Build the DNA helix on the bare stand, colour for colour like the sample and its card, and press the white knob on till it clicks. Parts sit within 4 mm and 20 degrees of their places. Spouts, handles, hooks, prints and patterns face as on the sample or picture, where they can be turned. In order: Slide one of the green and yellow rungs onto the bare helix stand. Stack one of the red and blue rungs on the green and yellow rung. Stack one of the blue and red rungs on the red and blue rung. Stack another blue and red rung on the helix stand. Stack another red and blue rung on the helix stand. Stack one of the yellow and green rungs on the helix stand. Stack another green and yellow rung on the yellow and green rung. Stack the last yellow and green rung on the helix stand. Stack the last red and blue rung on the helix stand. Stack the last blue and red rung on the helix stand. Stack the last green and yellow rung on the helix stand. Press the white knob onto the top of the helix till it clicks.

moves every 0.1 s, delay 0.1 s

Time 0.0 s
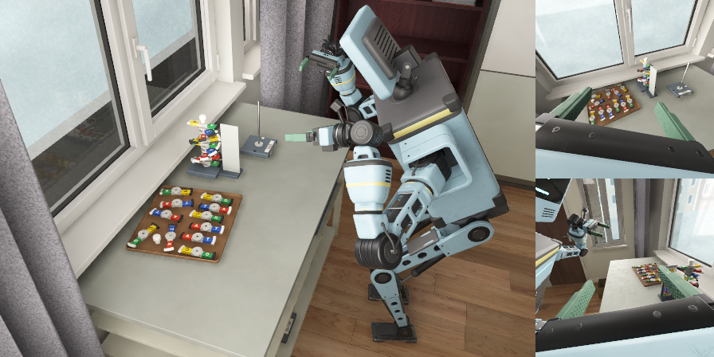C538 R549698676460507409409484539110e607763717 L523687546420533550559534573110e574728470

hold
R500497500e505495504 L500497500e502496499
R501490500e513485511 L501490500e504487497
R501482500e517475514 L501481500e505479496
R501476500500500501500e516469514 L501476500500500501500e504474497
R500473500e513467514 L500473500e502473499
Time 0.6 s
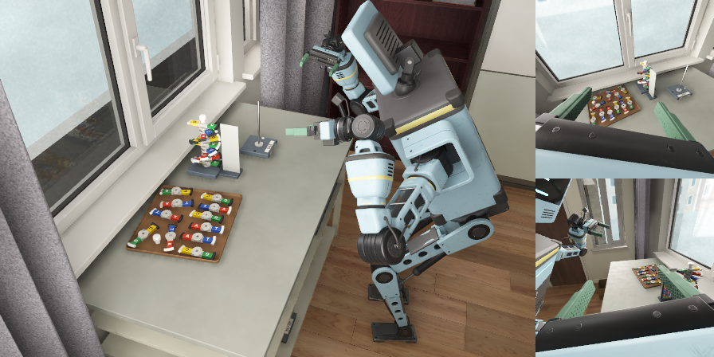C538 R549692675460507409409483539110e611756721 L523681546420533550559534573110e575723469

R500477500e510471510 L500476500e502476499
R500481501e509475506 L500481500e503479499
R499483500e510475506 L500484500e504481499
R499488500500500499500e512477504 L499488500500500499500e506484498
R499496500e511486503 Le506491498
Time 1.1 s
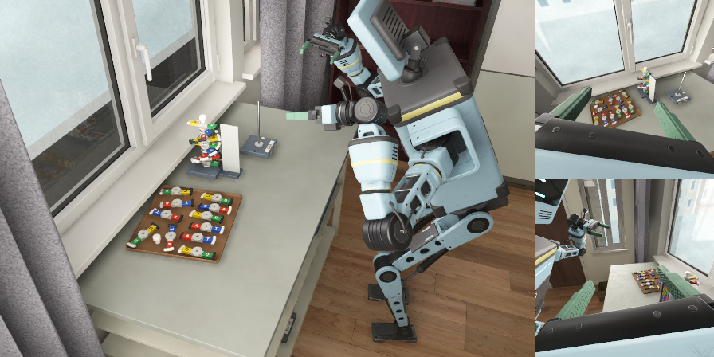C538 R549680675460506409409483539110e617740727 L523669546419533550559534573110e577710468

L499501500
hold
hold
hold
hold
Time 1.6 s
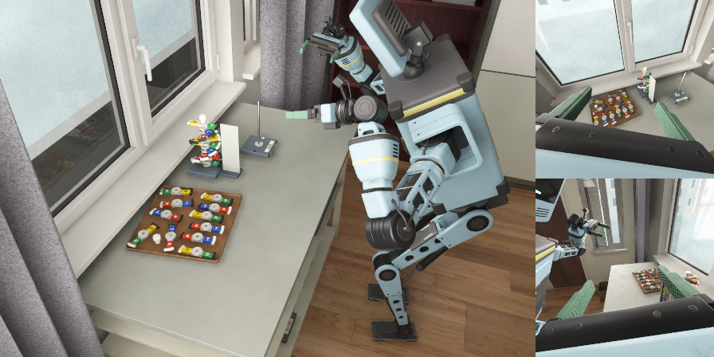C538 R548680676460507409409484539110e619737728 L523669546420533549559534573110e578708467

B501502500
B502504501
B504507502
B505511503
B507514504
R500500499 B508516505
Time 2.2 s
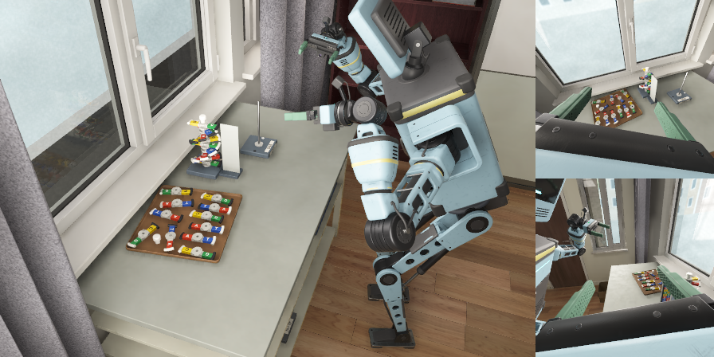C538 R546680672460507409409484538110e617737725 L521669543419533549559534573110e577708464

B509519506
B510522506
B512524507
B513526508
B514529508
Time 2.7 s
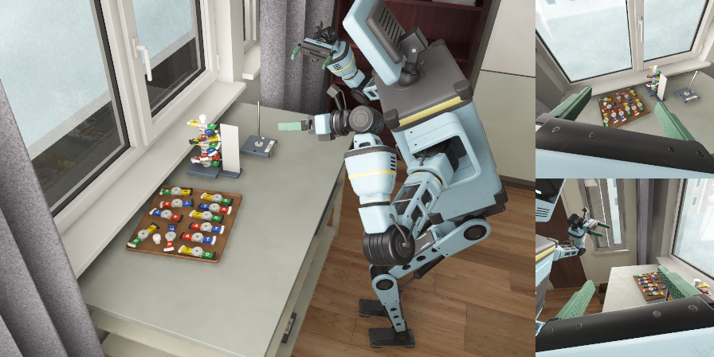C538 R538680659462507408408484536110e608737713 L516669529418533547557534575110e574708452

B515531508
B516532509
B517534510
B517536510
B518537510
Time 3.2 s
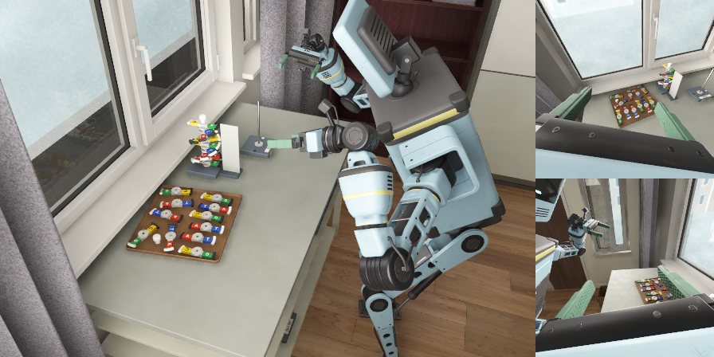C538 R526680639466507406407484533110e594737695 L508669508417533544554534577110e569708433

B518537511
B519538511
B519539511
B519539511
B519539511
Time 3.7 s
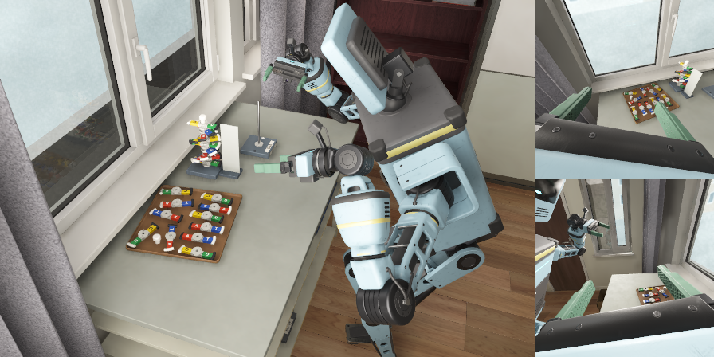C538 R512680614469507405406484529110e577737673 L500669483415533541551534579110e563708410

B519538511
B518538511
B518537511
B518536510
B517535510
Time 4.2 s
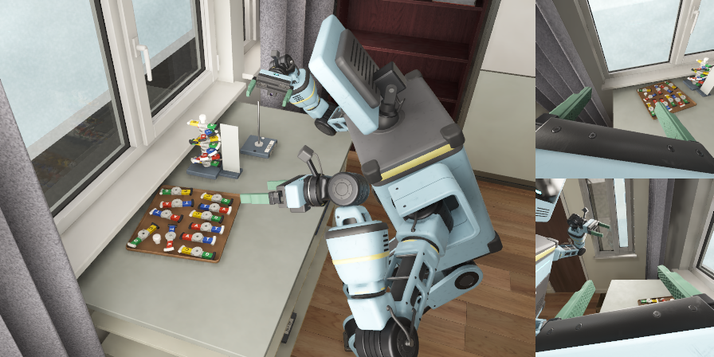C538 R500680588474507404405484525110e562737650 L493669456413533537548534581110e559708386

B516534510
B515532509
B515530508
B514528508
B513526508
